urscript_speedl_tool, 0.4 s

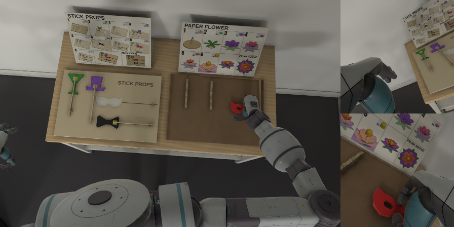R 415 1478 386, 0 100 -1, 19 1 98, 11, tips 24 34 134, 26 78 136, 9 54 80. L -658 1233 157, 0 100 0, 13 0 -99, 119, tips 21 14 152, 30 -130 154, 6 -130 154. Base. Camera 1504, 1 97 24, 100 -1 0

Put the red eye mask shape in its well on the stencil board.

speedl(in_tool([0.000, -0.001, -0.030, 0.00, 0.00, 0.00]), a=5) # right
rq_move(255) # right
set_thumb([0.002, 0.003, 0.000]) # right
set_index([0.000, 0.000, 0.000]) # right
set_middle([0.000, 0.000, 0.000]) # right
speedl(in_tool([0.000, 0.000, 0.000, 0.00, 0.00, 0.00]), a=5) # left
rq_move(0) # left
set_thumb([0.000, 0.000, 0.000]) # left
set_index([0.000, 0.000, 0.000]) # left
set_middle([0.000, 0.000, 0.000]) # left
set_base([0.000, 0.000, 0.000])
